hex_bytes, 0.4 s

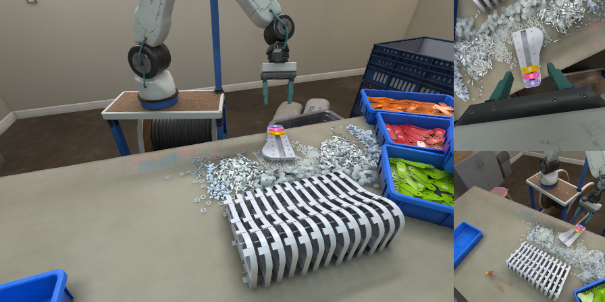R 165 330 715, 0 88 -47, -100 0 2, 70. Camera 481, -2 60 80, 100 3 0

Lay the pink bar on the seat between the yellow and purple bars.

done
